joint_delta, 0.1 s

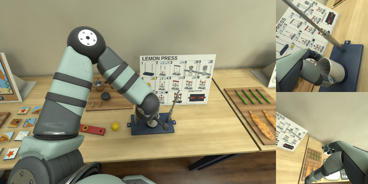R joints 160 -8 -41 52 -77 -52 54, 520 -214 1375, 0 0 -100, 100 0 0, 81, tips 13 -10 103, 18 89 104, 3 90 105, -11 90 102. L joints 123 17 53 132 62 27 19, 431 99 941, -1 0 -100, -100 -1 1, 51, tips 13 -4 105, 20 -68 106, 5 -68 105, -8 -36 47. Torso joints 749. Base. Head 26 49. Camera 125 35 1479, 58 29 -76, 44 -90 0

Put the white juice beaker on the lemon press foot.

R501499499501500501500500 L498500498501499504501485t501488500i499506500m500506499r500500500 B500500500 E499500
